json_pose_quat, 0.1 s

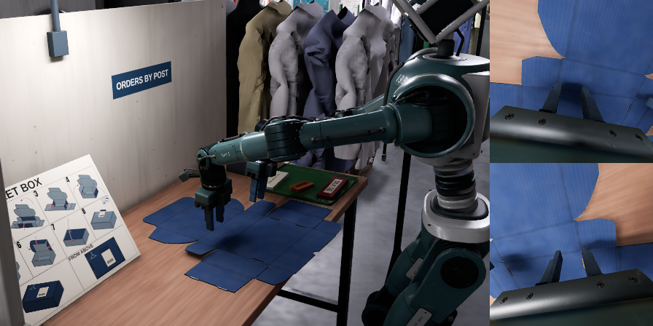R 519 -62 67, 11 11 -99, -25 -96 -14, 36. L 576 148 68, 5 -18 -98, -26 -95 16, 36. Base. Camera 69 1440 738, 29 -90 -34, -95 -31 1
{"right": {"position": [0.519, -0.062, 0.067], "rotation": [0.062, -0.988, 0.129, -0.048], "gripper": 0.036}, "left": {"position": [0.576, 0.148, 0.068], "rotation": [0.084, 0.988, -0.127, 0.034], "gripper": 0.036}, "base": [0.000, 0.000, 0.000]}

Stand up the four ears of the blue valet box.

{"right": {"position": [0.482, -0.073, 0.067], "rotation": [0.027, -0.991, 0.125, -0.028]}, "left": {"position": [0.550, 0.176, 0.067], "rotation": [0.046, 0.990, -0.128, 0.025]}}
